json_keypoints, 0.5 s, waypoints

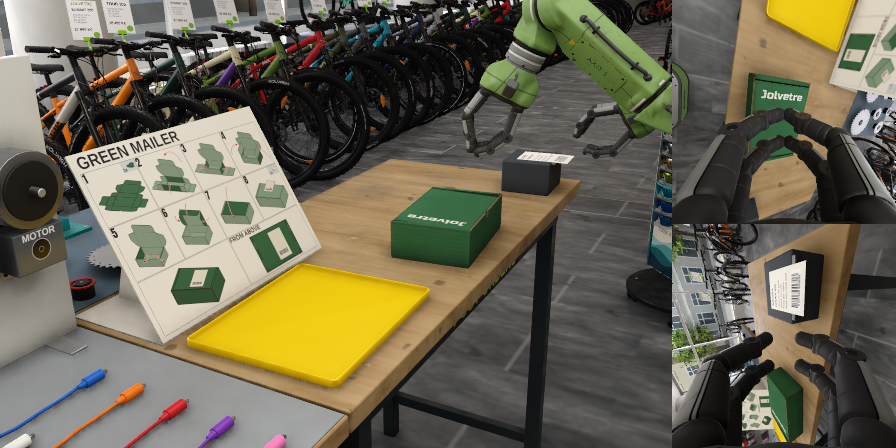R 415 -169 979, 85 4 -53, -53 -2 -85, 24, tips 19 -20 147, 18 20 146, -18 20 146, -18 -20 147. L 506 243 1050, 43 11 -90, 87 23 44, 0, tips 18 6 146, 18 -7 147, -18 -5 147, -18 7 146. Base. Camera 78 1385 1341, 50 -80 -34, -85 -52 -4
{"right": {"points": [313.9, -173.4, 1042.8, 427.0, -168.3, 997.3, 403.7, -169.2, 960.3], "thumb": [18.6, -19.7, 146.8], "index": [18.4, 20.1, 146.1], "middle": [-18.4, 19.9, 146.5], "ring": [-18.4, -19.9, 146.8]}, "left": {"points": [454.6, 229.5, 1158.0, 514.5, 245.6, 1054.8, 497.2, 241.0, 1045.9], "thumb": [18.4, 5.8, 146.4], "index": [18.4, -6.6, 146.7], "middle": [-18.4, -5.3, 146.5], "ring": [-18.4, 7.0, 146.4]}, "base": [0.0, 0.0, 0.000]}

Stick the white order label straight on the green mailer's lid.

{"right": {"points": [313.2, -174.6, 1043.0, 426.4, -169.6, 997.7, 402.9, -170.5, 960.3], "thumb": [18.6, -19.8, 146.8], "index": [18.4, 20.5, 146.2], "middle": [-18.4, 20.3, 146.6], "ring": [-18.4, -19.6, 146.2]}, "left": {"points": [453.8, 228.9, 1158.5, 513.8, 244.8, 1055.3, 496.5, 240.2, 1046.4], "thumb": [18.4, 2.1, 144.8], "index": [18.4, -1.0, 144.2], "middle": [-18.4, 0.4, 144.0], "ring": [-18.4, 3.0, 144.4]}, "base": [-22.1, -71.3, -0.009]}
